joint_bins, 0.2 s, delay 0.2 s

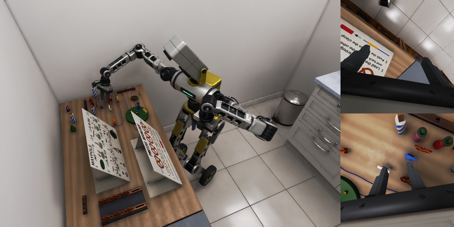R joints 26 102 -42 91 -71 55 -21, 384 -561 92, 33 6 -94, 18 -98 0, 40. L joints 132 65 -93 120 125 -111 61, 299 260 314, 0 0 -100, 0 100 0, 110. Torso joints 339. Base. Camera 889 607 1147, -50 -49 -72, -69 72 -1

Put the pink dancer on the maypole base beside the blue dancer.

143 99 144 105 90 151 148 93 128 128 128 128 128 128 128 255 128 128 128 128
